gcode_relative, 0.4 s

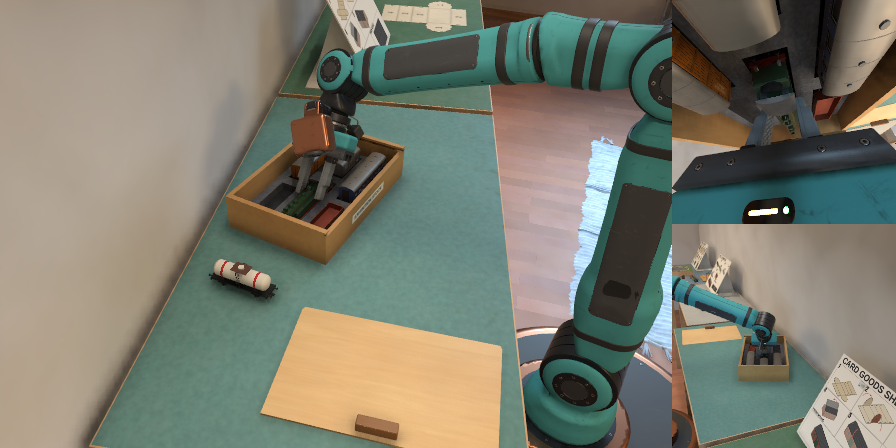R 624 -97 47, 18 54 -82, -95 31 0, 32. Camera 409 764 684, 15 -76 -63, -98 -20 1

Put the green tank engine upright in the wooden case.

G91 G1 X-0.3 Y0.5 Z-1.7 A0.0 B0.0 C0.0 S46.5
